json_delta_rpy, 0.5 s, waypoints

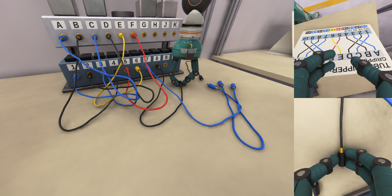R 488 -275 16, 0 -1 -100, 46 89 -1, 8, tips 0 -15 144, 12 11 146, -12 10 146. L 263 454 362, -1 1 -100, 30 95 1, 27, tips 0 22 146, 12 -21 147, -12 -21 147. Base. Head -20 35. Camera 190 -30 198, 77 -28 -58, -34 -94 0

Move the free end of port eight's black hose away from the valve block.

{"right": {"position": {"x": -12.0, "y": -10.2, "z": 31.3}, "rotation": {"roll": 0.4, "pitch": 0.2, "yaw": -3.7}, "grip": 0.00, "thumb": {"thumb_x": 0.0, "thumb_y": 18.0, "thumb_z": -8.0}, "index": {"index_x": 0.0, "index_y": -13.0, "index_z": -5.9}, "middle": {"middle_x": 0.0, "middle_y": -13.1, "middle_z": -5.9}}, "left": {"position": {"x": 1.0, "y": -0.3, "z": 0.3}, "thumb": {"thumb_x": 0.0, "thumb_y": -0.7, "thumb_z": 0.0}, "index": {"index_x": 0.0, "index_y": 0.7, "index_z": -0.1}, "middle": {"middle_x": 0.0, "middle_y": -0.1, "middle_z": -0.1}}}
